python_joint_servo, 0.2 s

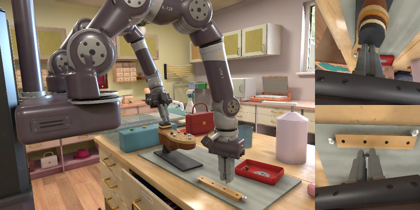R joints 16 39 47 78 0 15 -31, 416 -291 856, 1 0 -100, -25 97 -1, 10. L joints -2 37 25 94 53 39 -139, 446 66 975, -4 -50 -87, 100 -8 0, 2. Torso joints 809. Base. Camera -96 -712 1178, 53 83 -14, 84 -54 -5
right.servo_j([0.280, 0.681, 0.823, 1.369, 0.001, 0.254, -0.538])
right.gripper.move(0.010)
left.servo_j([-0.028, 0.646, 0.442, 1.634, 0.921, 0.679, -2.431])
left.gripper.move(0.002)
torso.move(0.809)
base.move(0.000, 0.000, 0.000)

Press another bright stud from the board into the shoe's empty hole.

right.servo_j([0.220, 0.562, 0.829, 1.441, -0.009, 0.300, -0.435])
right.gripper.move(0.000)
left.servo_j([-0.031, 0.650, 0.443, 1.630, 0.925, 0.677, -2.433])
left.gripper.move(0.006)
torso.move(0.808)
